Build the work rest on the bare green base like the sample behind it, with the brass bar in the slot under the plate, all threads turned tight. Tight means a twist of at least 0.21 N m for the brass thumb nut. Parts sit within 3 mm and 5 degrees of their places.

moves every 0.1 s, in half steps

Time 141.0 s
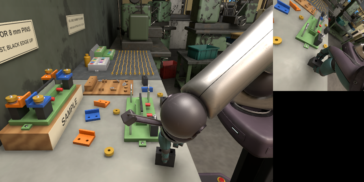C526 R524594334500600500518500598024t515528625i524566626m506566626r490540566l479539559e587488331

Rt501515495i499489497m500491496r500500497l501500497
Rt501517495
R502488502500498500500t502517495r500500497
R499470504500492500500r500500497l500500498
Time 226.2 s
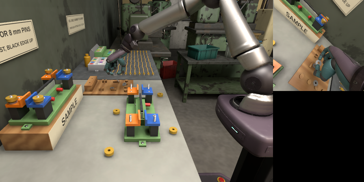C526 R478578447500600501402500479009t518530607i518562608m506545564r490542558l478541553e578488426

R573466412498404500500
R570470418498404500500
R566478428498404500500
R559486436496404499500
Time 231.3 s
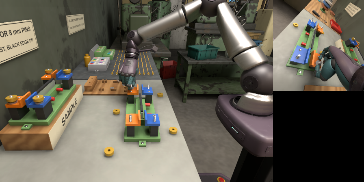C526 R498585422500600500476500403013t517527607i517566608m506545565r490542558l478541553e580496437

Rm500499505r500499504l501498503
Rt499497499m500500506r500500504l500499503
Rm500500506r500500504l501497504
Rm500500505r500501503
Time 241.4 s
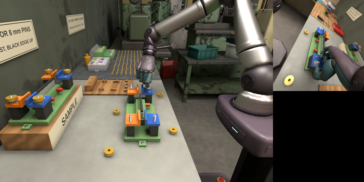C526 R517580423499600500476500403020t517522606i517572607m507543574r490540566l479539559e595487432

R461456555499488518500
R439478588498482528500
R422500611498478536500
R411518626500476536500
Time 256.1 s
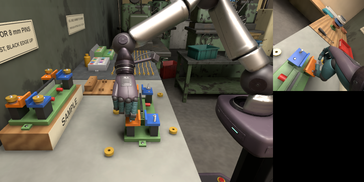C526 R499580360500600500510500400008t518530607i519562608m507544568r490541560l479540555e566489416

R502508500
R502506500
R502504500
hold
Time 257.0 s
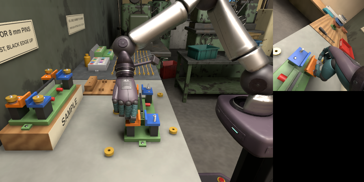C526 R499583360500600500510500400008t518530607i519561608m507544568r490541560l479540555e565490416

R502520500
R502514500
hold
R502502500
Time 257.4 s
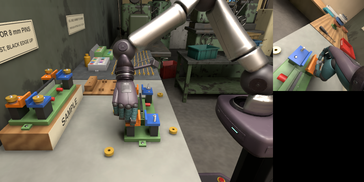C526 R499585360500600500509500400008t518530607i519561608m507544568r490541560l479540555e564491417

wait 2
Rt500501499i500498499
Rt499500500i500499500
Rt500498500i500502500
Rt500495501i500504500
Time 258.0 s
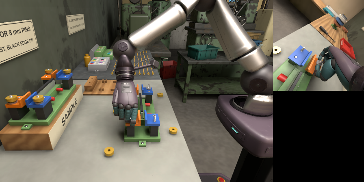C526 R499586360500600500509500400009t518529607i518563609m507544568r490541560l479540555e564491417

Rt499490500i499511499m500500502r500500501l500500501
Rt499493500m500499504r500499503l500500502
Ri499506499m500499505r500498503
Rt499499499i499501500m500500503r500498503l500500502
Rm500500503r500500502l500500502
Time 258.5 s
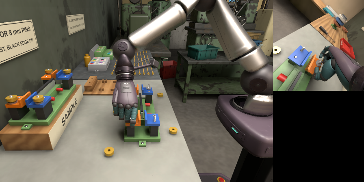C526 R499585360500600500509500400021t517521607i517572608m507543571r490539564l478540557e564491417

Rt500501499m499500504r500500502
R504490501500502500500m499501504r500501502l501499502
R504468501m499501505
R502450514499512504500
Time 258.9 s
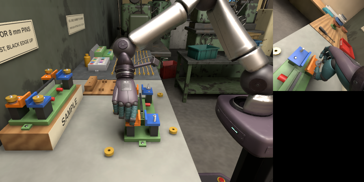C526 R499583360500600500509500400021t517522606i517572608m506544576r490540566l479539559e564490416

R494438538497528508500m501500500
R490444565492548513500m501500498
R486460587487564516500
R483476609483578518500
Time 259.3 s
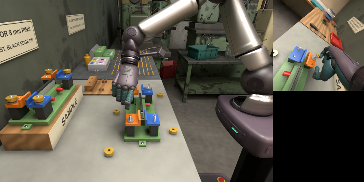C526 R497575370493600496482495402020t517523606i517572608m506544575r491540566l479539560e576484417

R479490630481584517500
R476498648477586517500
R474502660475586516500
R474504664471588516500
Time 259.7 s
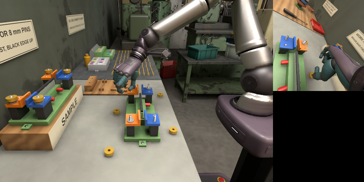C526 R492574393480598490440480423020t517523606i517572608m506544574r491540566l479539560e590482424

R474504666470586513500
R474506666466586511500
R474506666464584510500
R474506666460584510500
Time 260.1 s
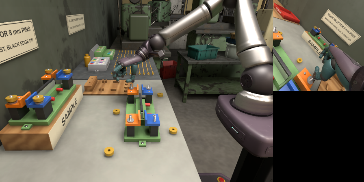C526 R487575420468593484414464464020t517523606i517572608m506544574r491540566l479539560e599488435

R474506666458582509500
R474506666456580507500
R472506666453580505500
R473508660451578504500
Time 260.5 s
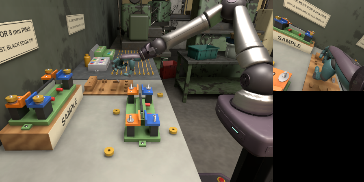C526 R482576446456587478410458515020t517523606i517572608m506544574r491540566l479539560e606499447

R473512654449576502500
R475522642445574501500
R478536626443572501500
R481556604443568501500e506610564
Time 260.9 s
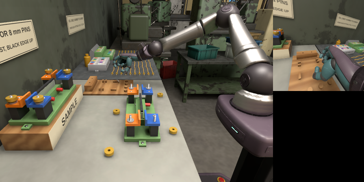C526 R477580469445579473427470561020t517523606i517572608m506544574r491540566l479539560e606509454

R487576581443564499500e513640571
R493584554452552498500e512644563
R497576530464538498500e509624546
R500556512478524499500e504586527
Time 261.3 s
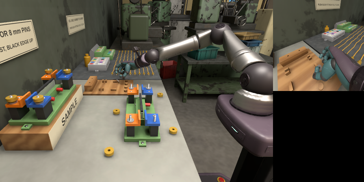C526 R476592478437572469447489584020t517523606i517572608m506544574r490540566l479539560e607529464

Re502546512
hold
R500502498
hold
hold
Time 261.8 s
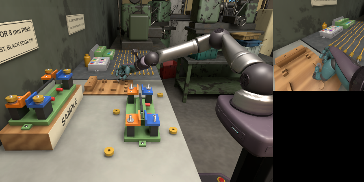C526 R475595478436571470450492586020t517523606i517572608m506544574r491540566l479539560e608535466

hold
hold
R501498496
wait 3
R503510496498500502500
R503520496
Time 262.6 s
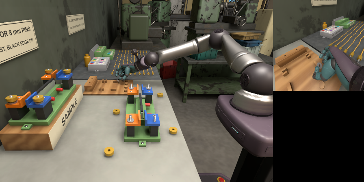C526 R475596478436571469450492586020t517523606i517572608m506544574r491540566l479539560e608535466

R503528496
R500524498
R500516498
hold
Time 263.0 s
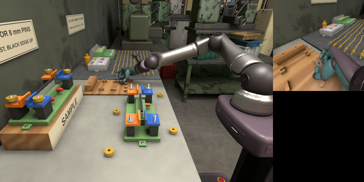C526 R475599478436570469450493586020t517523606i517572608m506544574r491540566l479539559e608540467

hold
hold
Rt500505501i500495500
hold
Ri501495500
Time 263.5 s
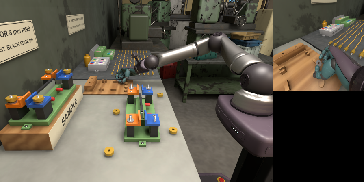C526 R475599478436571469450492586014t517526607i517568608m506544574r491540566l479539559e608540467

Rt501502500i501495500
Ri501495500
Rt500501500i500495500
Rt500503500i500495500
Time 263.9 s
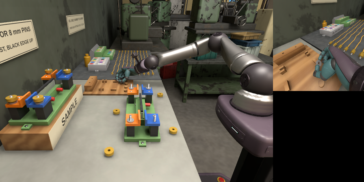C526 R475599478436571469450492586010t518528607i518562608m507544574r491540566l479539559e608540467

Rt500504500i500497500
Rt500500499i500499499
Rt500502498i501497498m500500498r499500498l500500499
R500498498t500503497i501496497m500500497r500500497l500500497
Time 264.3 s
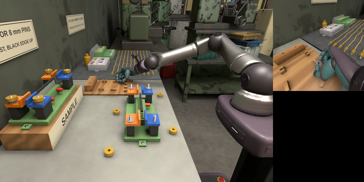C526 R475599478436570469450492586009t518529607i518562608m507544573r490540565l479539559e608540467

R500478498502498500500t500504498i501495498m500500497
R503454494506492501500m500500497r500500497
R510424475522478501500t500502499i501495499m500500497r500500497l500500498e509420479
R518408450538460504500t500501499i501496499m500500497l500500498
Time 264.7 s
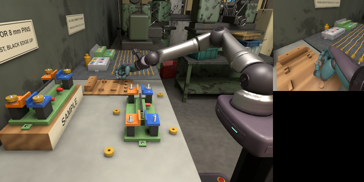C526 R476592476438572469444487582009t518529607i518562609m507544569r490540561l479539556e608533465

R528416424552446504500m500500497r500501498l500501498
R536432404558436503500i500496498
R543452383559432501500
R550466364559428501500
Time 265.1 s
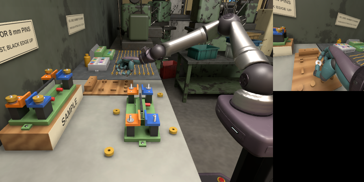C526 R482581461447581474421464550009t518529607i518562609m507544567r490541560l479540554e612518459

R554474351557426501500
R557476345553424498500t500502499
R558478341551420498500t500503498
R558478339549420496500i501495497m500500499r499501499l500500499e484398423
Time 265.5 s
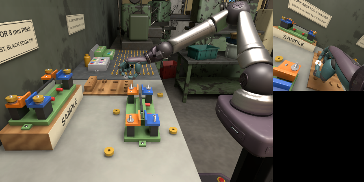C526 R491578436458588479410457501009t518529607i518562609m507544567r490541560l479540554e615505452

R558480339546418493500m500500498r499501498e475398415
R558480339544416493500l500501498e468402408
R558480339540414490500t499503498e466414408
R558480339536414490500r500501499e464424407
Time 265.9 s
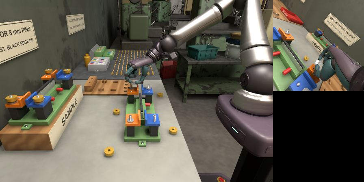C526 R500575411470594485420466451008t518530607i518562608m507544565r490542558l478541552e611490438

R558478341534414487500
R558478341532412487500
R557478343529412486500
R555480347527412484500
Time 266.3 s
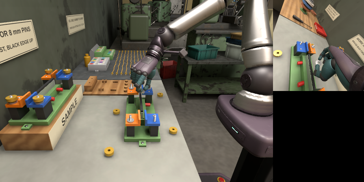C526 R509572385482598491452483414008t518530607i518562608m507544565r490543558l478541552e604480424

R551486358523410483500
R546496374521412481500
R539512393517420482500
R532526412513434484500t499502498i501495498
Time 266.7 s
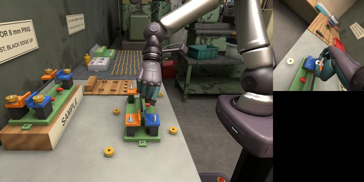C526 R517572365495600497496497400008t518530607i518562608m507544565r490543558l478541552e592479419

R522536441508454489500t499501498i501496498r500499501l500499501
R513540468503472492500m500500501
R506528487501486496500t499501499m500500502r500499502l501499502
hold
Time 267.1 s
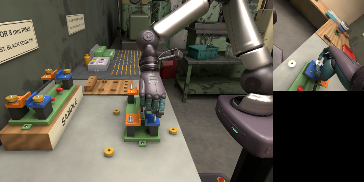C526 R519578360500600499512499401009t518529607i518562608m507544566r490541559l478540554e581483420

hold
R502502500
hold
R502500500
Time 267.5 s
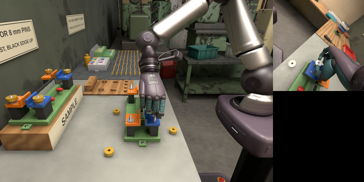C526 R519578359500600499513499401009t517529607i518562608m507544567r490541560l479540554e581484421

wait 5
R504498503
hold
hold
hold
R502504502502500500500
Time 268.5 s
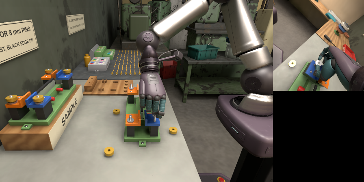C526 R519578360500600499513499401009t517529607i518562608m507544567r490541560l479540554e581484421

R502508502
R500510502
R502510500
R502508500
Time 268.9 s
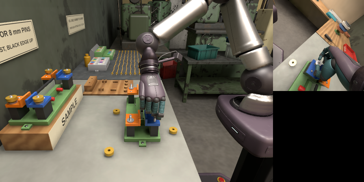C526 R519580360500600500513500401009t517529607i518562608m507544567r490541560l479540554e580484421

R502508500
R502508500
R502508500
hold
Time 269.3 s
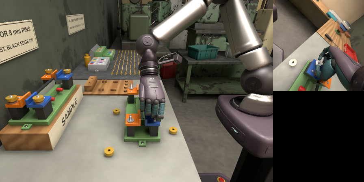C526 R519581360500600500513500401009t517529607i518562608m507544567r490541560l479540554e579485421

hold
hold
R502506500
R502514500
R502520500
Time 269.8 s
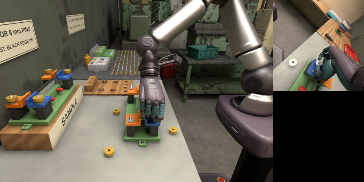C526 R519582360500600500513500401009t517529607i518562608m507544567r490541560l479540554e578485422

R504522501
hold
hold
R502502500t501502499m500500501r500500501
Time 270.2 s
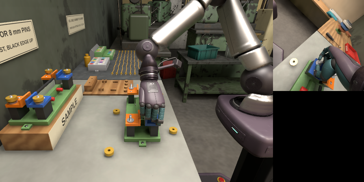C526 R519585360500600500513500401009t517529607i518562608m507544567r490541560l479540554e577486422

hold
hold
hold
Rt500501499i500497499
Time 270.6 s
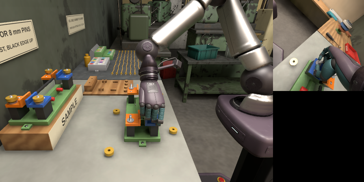C526 R519585360500600500513500401009t518529607i518562608m507544568r490541561l479540554e577486422

Ri500499500
Rt500499500i500501500
Rt500496500i500503500
Rt500494502i500506500
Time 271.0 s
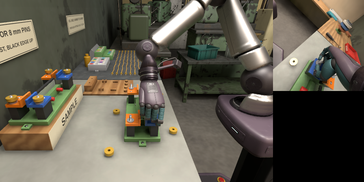C526 R519585360500600500513500401010t518528607i518563608m507544568r490541561l479540554e577486422

Rt499495500i499507500m500500503r500500502l500500502
Rm500500504l500499503
Rm500500505l500498503
Rt500500499m500499503r500500502l500499503
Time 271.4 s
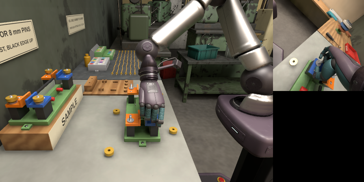C526 R519585360500600500513500401018t517523607i517570608m507544572r490541563l478539558e577486422

Rm499500503r500500502
R504498501m499500503r500500502
R504486501
R504474501m500500503r500499501
R502466500r500499501
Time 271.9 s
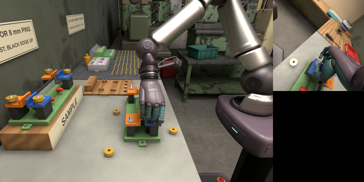C526 R519584360500600500513500401018t517524607i517570608m506543575r490541565l478539559e578486422

R500466500m501500500
R500476500m500500499
R502486500
Rm500500499
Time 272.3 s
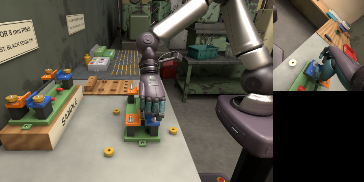C526 R519579360500600500513500401018t517524607i517570608m506543575r490540566l478539559e580484421

hold
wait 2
Rt500498504i500504505m500500504
Rt501489513i500515514m499505522
Rt502476517i501528516m498528544
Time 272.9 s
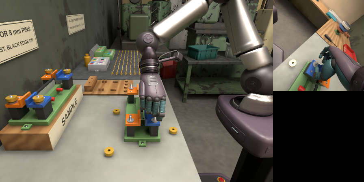C526 R519579360500600500513500401023t517521611i517575614m506543581r490540566l478539559e580484421

Rt498468512i503530510m499552545
Rt499476504i505517503m500553528
Rt497488500i506506500m502539508
Rt498495499i504502499m502519500
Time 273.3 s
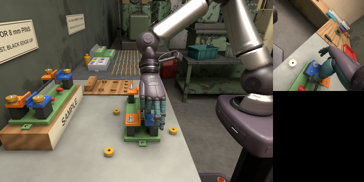C526 R519579360500600500513500401095t517490623i521603625m505598626r490540566l478539559e580484421

hold
hold
R496486497500498500500t500505501i500493501m500493500
R491474494t500511501i500483501m500488500
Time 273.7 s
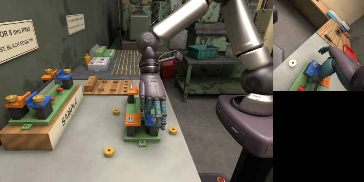C526 R519579360500600500513500401096t515489623i523604624m506605625r490540566l478539559e580484421

R478468488500496500500t500514501m500488500
R464468482t500513500i500487500m500488500
R450472474500494500500t500512500i500487500m500488500
R434476467500494500500t500513500i500487500m500488500
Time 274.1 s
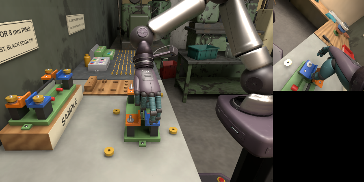C526 R513574357500600500515500401066t515505624i523584625m506589625r490540566l478539559e577485419

R421486459500492500500t500513500i500488500m500488500
R412496456500494500500t500511500i500495500m500488500
R410508455500492500500t501500500i501500500m500499500
R412520456500492500500t500503500i500497500m500498500r500500499
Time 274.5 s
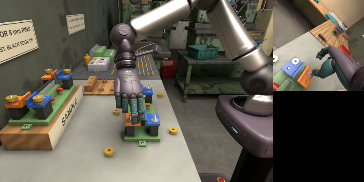C526 R500573351501600500519500402042t515518624i523574625m506576625r490540566l478539559e563491417

R416532458500492502500t500503500i500498500m500497500r500500501
R419544461500492502500
R438558470500492502500t500502500m500499500r500500501
R457568479t500506499i500497500m500498499r500500498l501500499
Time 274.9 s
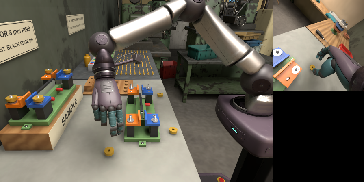C526 R486579344500600500524500403038t515520624i523572625m506573625r490540566l478539559e549501412

R474568486500494502500t500502500i500499500m500499500r500500499l501500500
R485564492t500506499i500498500m500496499r500500498l500500499
R491552494500496500500t500498500i500502500m500499500r500500501l500500501
R496542497
